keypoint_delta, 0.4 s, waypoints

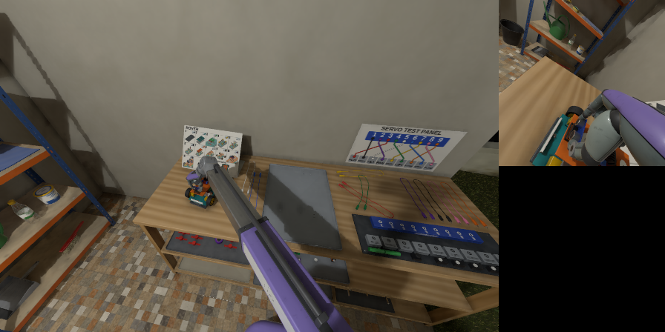R -292 752 686, 2 100 -1, -91 2 41, 17, tips 15 19 122, 16 70 123, 7 32 70, -8 28 64, -17 31 56. Base. Camera 1679, 0 65 76, 100 0 0

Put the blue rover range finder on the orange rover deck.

R500505500487501507513500495t502522494i503480496m500500500r500500499l501500501 B500500500
